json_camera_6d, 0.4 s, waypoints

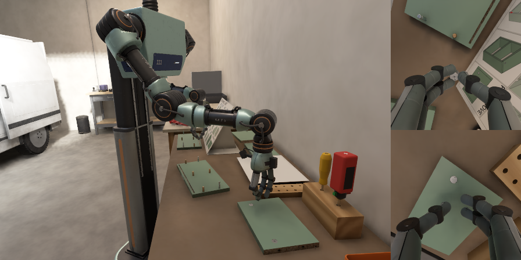R 209 204 724, 4 97 25, 72 -20 67, 14, tips 0 -16 145, 12 15 147, -12 15 147. L 22 36 1302, 4 97 24, 89 -15 44, 3, tips 0 12 146, 12 -8 147, -12 -9 147. Base. Camera 458, -4 -97 -25
{"right": {"position": [0.209, 0.204, 0.724], "rotation": [-0.695, -0.154, 0.702, 0.718, -0.200, 0.667], "gripper": 0.014, "thumb": [0.000, -0.016, 0.145], "index": [0.012, 0.015, 0.147], "middle": [-0.012, 0.015, 0.147]}, "left": {"position": [0.022, 0.036, 1.302], "rotation": [-0.462, -0.199, 0.864, 0.886, -0.147, 0.439], "gripper": 0.003, "thumb": [0.000, 0.012, 0.146], "index": [0.012, -0.008, 0.147], "middle": [-0.012, -0.009, 0.147]}, "base": [0.000, 0.000, 0.000]}

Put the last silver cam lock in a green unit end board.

{"right": {"position": [0.209, 0.206, 0.720], "rotation": [-0.695, -0.156, 0.702, 0.718, -0.202, 0.666], "gripper": 0.014, "thumb": [0.000, -0.017, 0.146], "index": [0.012, 0.014, 0.147], "middle": [-0.012, 0.015, 0.147]}, "left": {"position": [0.022, 0.036, 1.298], "rotation": [-0.462, -0.202, 0.863, 0.886, -0.149, 0.440], "gripper": 0.000, "thumb": [0.000, 0.005, 0.143], "index": [0.012, -0.003, 0.145], "middle": [-0.012, -0.002, 0.144]}, "base": [-0.017, 0.028, 0.002]}
